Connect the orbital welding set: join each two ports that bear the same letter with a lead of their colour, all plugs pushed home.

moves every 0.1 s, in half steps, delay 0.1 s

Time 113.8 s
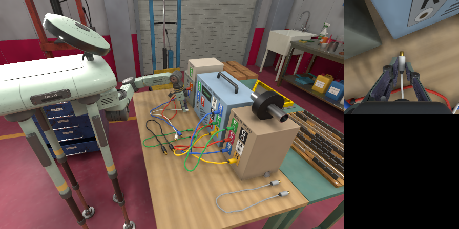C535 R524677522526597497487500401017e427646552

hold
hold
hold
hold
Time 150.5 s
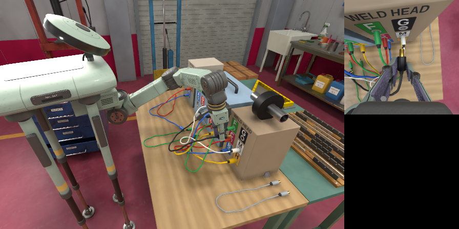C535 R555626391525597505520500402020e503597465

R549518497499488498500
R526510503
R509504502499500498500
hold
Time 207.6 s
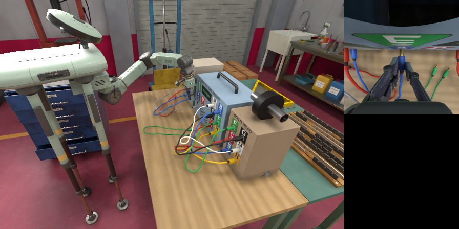C535 R535646509522597506525500403016e460606569

R529502509501500498500
R532502510500500494500
R532504510500500492500
R539504512502500491500
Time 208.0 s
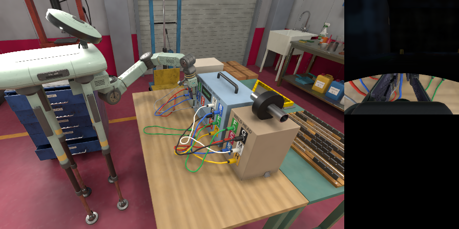C535 R538646510523597506525500403016e461607568

R532504510
hold
R518502506500498494500
R507502502499498496500
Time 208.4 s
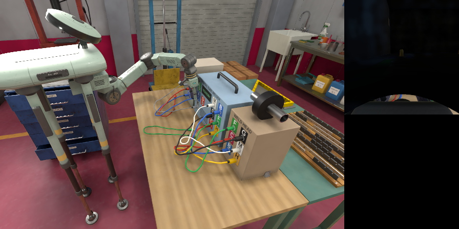C535 R538646510522597506525501403016e462607567

R507500502499500498500
R507500502
hold
hold
R507502502499500498511
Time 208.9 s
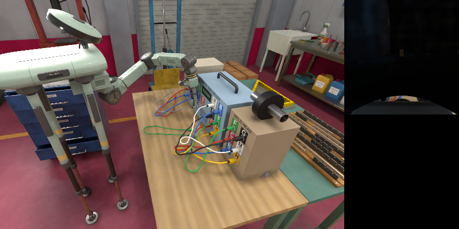C535 R538646510521597506525501403016e462607567

hold
hold
hold
hold
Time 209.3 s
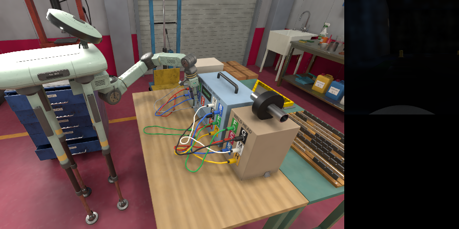C535 R539646510522597506525500403026e462607567

hold
R499490502499500498520
R492470502
R474454513501498498500
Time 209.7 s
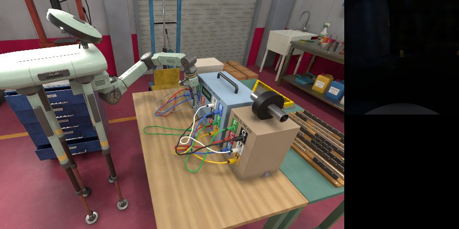C535 R538643510523597506525500403034e461606567

R451448534501494498500
R436456554501492498500
R429464569499490498500
R430474581500488500500
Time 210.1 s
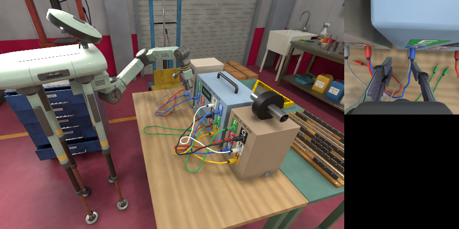C535 R527634520524597508530500405047e449601575

R437482591500484500500
R450490598500480500500
R457496603501478502500
R460500606501478502500
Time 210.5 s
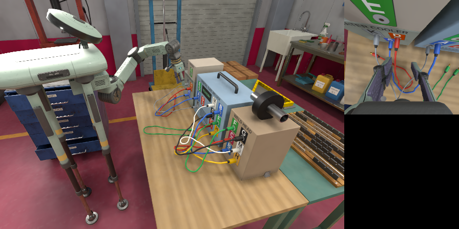C535 R515631540524597510542499409047e433603585

R460502606501478502500
R462502605500478500500
R463504603502478499500
R469524593502476501500
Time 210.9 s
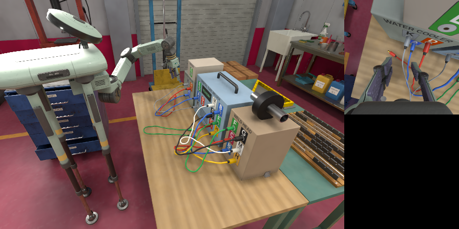C535 R507632561522597514556499417047e419606591

R476552573501472502500
R487574545500474500500
R497586519500476500500
R504590501502480499500
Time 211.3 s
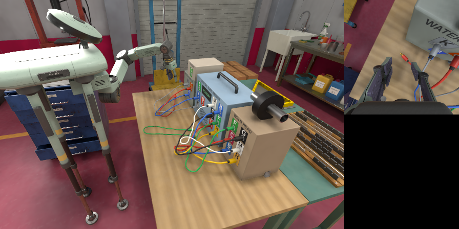C535 R504645572519597518570500429047e413612595

R508590492502484499500
R507584488500486500500
R509578485500490500500
R510566485
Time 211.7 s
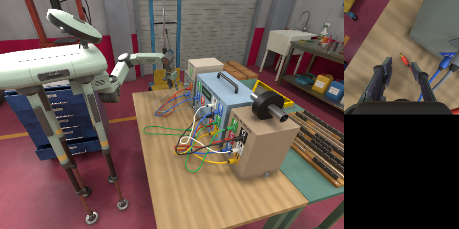C535 R506663570517597520577500436047e415618596

R510550485
R505532488
R503514495
hold
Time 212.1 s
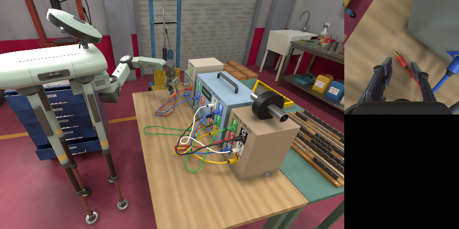C535 R507671568517596520577500437047e417621596

hold
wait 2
R500514500
R501530502
R501536502
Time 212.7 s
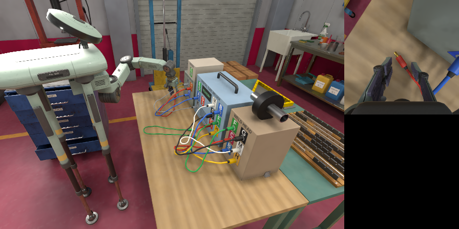C535 R507674568517597520577500436047e417622597

R501528502
R500516500
hold
hold
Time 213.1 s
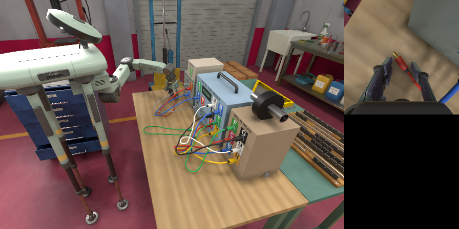C535 R507677568517596520577500437047e417624597

R500504500498500501460
R500504500498500501460
R500502500500500500460
R502504499500500500460
R502504499500500500464
